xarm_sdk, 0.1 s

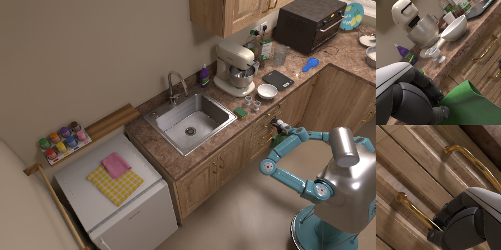R 797 -259 647, 78 0 -62, 62 0 78, 0, tips 16 43 122, 21 56 124, 5 55 124. L 557 32 972, 25 -6 -97, -94 23 -26, 1, tips 16 -42 122, 21 -57 124, 5 -58 124. Base. Camera 22 1174 2399, 54 -38 -75, -64 -77 -6
right.set_servo_cartesian([797.4, -258.7, 646.6, 128.3, 0.2, 90.0])
right.set_gripper_position(0)
right.move_thumb(16.2, 43.3, 122.4)
right.move_index(21.2, 55.5, 124.4)
right.move_middle(5.3, 55.0, 123.9)
left.set_servo_cartesian([556.5, 31.7, 971.9, -165.0, 0.1, -103.8])
left.set_gripper_position(9)
left.move_thumb(15.8, -41.8, 122.4)
left.move_index(20.8, -57.2, 124.4)
left.move_middle(4.7, -58.3, 124.2)
base.move(0.0, 0.0, 0.0)

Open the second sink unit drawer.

right.set_servo_cartesian([792.5, -258.1, 651.7, 127.9, 0.2, 90.1])
right.move_thumb(19.1, 69.4, 108.5)
right.move_index(19.9, 35.5, 114.6)
right.move_middle(5.0, 47.4, 119.5)
left.set_servo_cartesian([555.4, 31.9, 972.4, -164.9, 0.1, -103.8])
left.set_gripper_position(0)
left.move_thumb(17.4, -55.0, 117.2)
left.move_index(19.9, -47.9, 121.1)
left.move_middle(4.8, -54.9, 122.8)
base.move(0.0, -0.1, 0.0)
